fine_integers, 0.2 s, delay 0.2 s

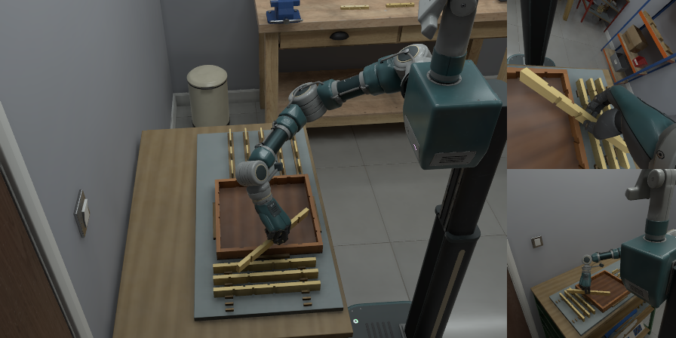R 464 28 932, 12 -6 -99, -70 70 -13, 7, tips 15 35 124, 23 57 125, 6 57 125, -10 42 57, -22 41 52. Base. Camera 562 1108 2147, -3 -75 -66, -100 6 -2
46373,2790,93217,-11726,28096,-1512,668,1536,3535,12423,2323,5734,12491,629,5672,12549,-966,4175,5682,-2173,4091,5167,0,0,0

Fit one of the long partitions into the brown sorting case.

44390,-7707,93118,-17710,23741,-2014,0,1711,5476,11720,2167,4830,12133,530,4572,11950,-1065,4260,5593,-2154,4133,5122,-9,-19,1
